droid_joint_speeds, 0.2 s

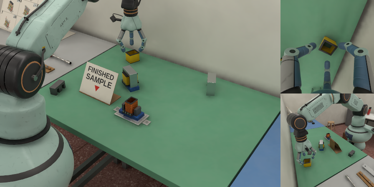R joints -21 58 51 -3 64 35, 610 246 70, -1 0 -100, 98 -22 -1, 68, tips 0 -42 147, 37 21 147, -36 21 146. Torso joints 273. Base. Camera -324 -771 757, 57 60 -56, 71 -70 -2

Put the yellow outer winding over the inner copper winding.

[0.00, 0.14, -0.12, 0.00, -0.02, 0.00, 0.52, 0.000, 0.000, 0.000, 0.000, 0.000, 0.000, 0.000, 0.000, 0.000, 0.000, 0.000, 0.000, 0.00]
